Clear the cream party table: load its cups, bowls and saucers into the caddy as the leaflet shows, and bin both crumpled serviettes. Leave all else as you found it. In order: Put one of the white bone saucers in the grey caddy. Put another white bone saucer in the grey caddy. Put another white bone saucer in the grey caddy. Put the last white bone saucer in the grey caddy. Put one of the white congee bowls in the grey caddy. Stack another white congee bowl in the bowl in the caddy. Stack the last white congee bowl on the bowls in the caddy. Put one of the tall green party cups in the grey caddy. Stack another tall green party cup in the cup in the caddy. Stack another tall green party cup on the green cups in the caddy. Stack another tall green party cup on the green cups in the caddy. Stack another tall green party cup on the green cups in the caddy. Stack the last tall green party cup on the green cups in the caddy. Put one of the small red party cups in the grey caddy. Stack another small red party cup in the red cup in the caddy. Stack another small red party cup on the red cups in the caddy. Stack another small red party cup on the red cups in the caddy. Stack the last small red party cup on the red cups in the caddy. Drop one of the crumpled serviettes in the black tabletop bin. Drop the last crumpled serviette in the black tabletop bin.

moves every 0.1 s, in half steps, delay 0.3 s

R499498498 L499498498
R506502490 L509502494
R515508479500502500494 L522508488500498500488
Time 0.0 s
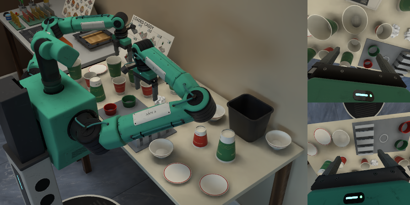C536 R483730583499600500436500577110e531688504 L451743686500600500564500423110e360702701

R537520459502512501500 L550518477501492496500
R558530437503524505488 L582528464501484489476
R572536426504542509500e493554380 L606536456501470481500e579508494
R571536424504560514487e482554375 L619540450500458475474e582510491
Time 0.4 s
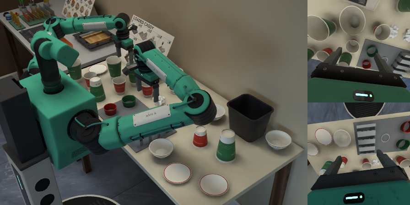C536 R487732579499600500439499579104e532692497 L456746684502600500566499425098e365702701

R566534427503570518500e473554381 L625544449496452470500e583518487
R561532432501574518488 L628544450493450467474e584522482
R560532437499576521500 L626546451489450466500
R560532437497576521487 L624548451487450466500
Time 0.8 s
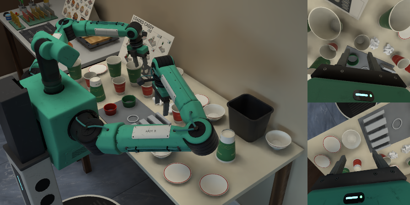C536 R503740563490599505475492597079e529704471 L481755674517598501583486446051e382705699

R559530435495574522500 L624550453485452467500
R560530437494572524488 L620552452483454467500e579544469
R560530437490574525500 L610558455484462471500e574548466
R558530437488572526487 L596564463488472476500e569548463
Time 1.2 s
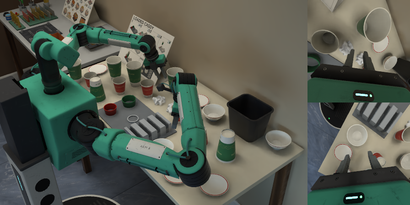C536 R517747549478597513533495594054e520715451 L509765663539592503591462481027e400712694

R558530437487570528500 L566560475492484486500
R560528437483570531493 L530546488
R558528437481568530500 L506526498499498496500
R558530437479568530500 L498510501
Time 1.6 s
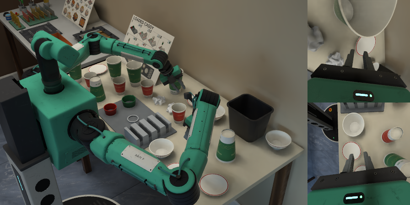C536 R531755535467592520577514563029e511721439 L529779654552586503585448505027e414722686

R558532437478566533500
R560534437476566535500
R562538436476564533500
R563542434474558534500
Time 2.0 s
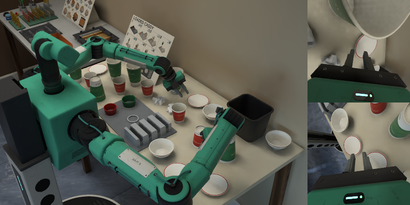C536 R544762521456586526590541514022e507723435 L531782654553585504585447506027e415724686

R563552434477548531500
R562560438483534521500
R544556453490518511500
R521546476497506503500
